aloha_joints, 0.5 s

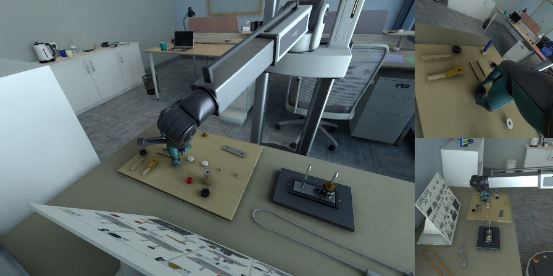R joints 11 79 288 -30 -101 134, 718 -240 23, 5 -7 -100, -81 -58 0, 6, tips 15 30 122, 15 68 123, 6 33 79, -8 29 71, -17 31 62. Torso joints 690. Base. Camera 1068 87 443, -70 -40 -59, -46 89 -6
[0.199, 1.377, 0.288, -0.520, -1.769, 2.346, 0.06, 0.015, 0.030, 0.122, 0.015, 0.068, 0.123, 0.006, 0.033, 0.079, -0.008, 0.029, 0.071, -0.017, 0.031, 0.062, 0.690, 0.000, 0.000, 0.000]

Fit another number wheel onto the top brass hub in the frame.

[0.193, 1.394, 0.282, -0.529, -1.774, 2.319, 0.00, 0.015, 0.038, 0.120, 0.016, 0.061, 0.122, 0.007, 0.033, 0.074, -0.008, 0.029, 0.065, -0.016, 0.031, 0.061, 0.690, 0.000, 0.000, 0.000]
